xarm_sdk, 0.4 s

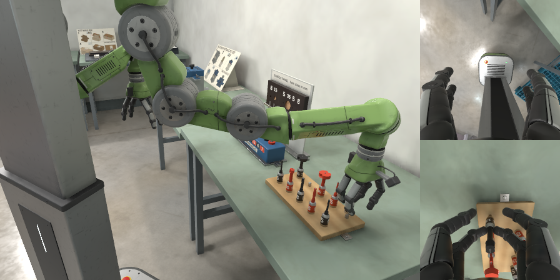R 311 -675 80, 0 0 -100, -78 62 0, 45, tips 18 -31 147, 18 30 147, -18 13 142, -18 -13 142. L 307 82 167, 0 0 -100, 0 -100 0, 126, tips 18 74 147, 18 -74 147, -18 -74 147, -18 74 147. Base. Camera -438 -663 588, 77 46 -44, 52 -86 0
right.set_servo_cartesian([311.0, -674.5, 79.8, -179.9, -0.2, -128.6])
right.set_gripper_position(302)
right.move_thumb(18.4, -30.7, 146.5)
right.move_index(18.4, 30.1, 146.7)
right.move_middle(-18.4, 12.5, 142.3)
right.move_ring(-18.4, -12.7, 142.4)
left.set_servo_cartesian([306.9, 82.3, 167.3, -179.9, 0.1, 0.0])
left.set_gripper_position(850)
left.move_thumb(18.4, 74.0, 146.6)
left.move_index(18.4, -74.1, 146.5)
left.move_middle(-18.4, -74.1, 146.5)
left.move_ring(-18.4, 74.1, 146.5)
base.move(0.0, 0.0, 0.0)

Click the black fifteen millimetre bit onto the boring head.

right.set_servo_cartesian([324.6, -656.2, 154.7, -180.0, -0.2, -128.6])
right.set_gripper_position(303)
right.move_index(18.4, 30.4, 146.8)
right.move_middle(-18.4, -1.3, 135.4)
right.move_ring(-18.4, 1.0, 135.6)
left.set_servo_cartesian([306.8, 82.5, 167.2, -180.0, 0.1, 0.0])
